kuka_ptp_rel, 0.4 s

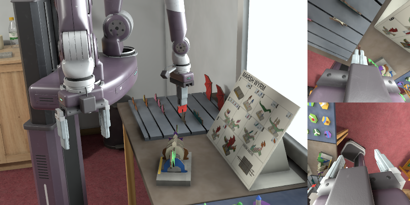R joints 67 13 5 135 0 27 -23, 166 -440 288, 0 0 -100, -71 -71 0, 94. L joints 12 -1 71 103 -2 7 35, 285 238 134, 1 1 -100, 70 -71 0, 4. Torso joints 763. Base. Camera 553 -1306 719, -23 91 -35, 97 23 -4

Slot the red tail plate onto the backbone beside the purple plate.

L: PTP_REL {A1 -17.83, A2 0.70, A3 -0.49, A4 -0.48, A5 0.17, A6 0.08, A7 0.57}
L: GRIP(0.0)
